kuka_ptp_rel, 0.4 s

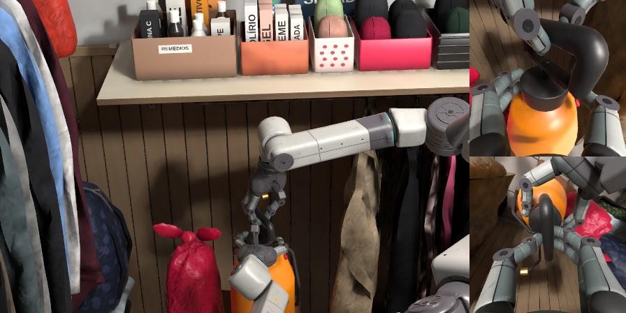R joints 129 2 -111 61 107 -73 -17, 806 20 835, 20 4 -98, 28 95 9, 11, tips 0 -14 145, 12 13 147, -12 14 147. L joints 80 39 -81 92 23 -3 131, 804 18 764, 60 -76 -23, -79 -62 0, 67, tips 0 39 146, 12 -45 147, -12 -46 147. Torso joints 79. Camera -388 1134 1859, 67 -58 -46, -67 -74 -4

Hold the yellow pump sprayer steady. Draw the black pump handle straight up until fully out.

R: PTP_REL {A1 3.99, A2 -1.07, A3 1.99, A4 -3.40, A5 2.93, A6 -4.74, A7 -2.38}
R: GRIP(0.0)
L: PTP_REL {A1 0.23, A2 0.09, A3 0.07, A4 0.32, A5 -0.02, A6 -0.26, A7 0.08}
L: GRIP(50.1)
L: SET_thumb({thumb_x 0.0, thumb_y -11.5, thumb_z -2.4})
L: SET_index({index_x 0.0, index_y 9.3, index_z -1.2})
L: SET_middle({middle_x 0.0, middle_y 10.1, middle_z -1.2})
SET_torso({t1 -1.5})
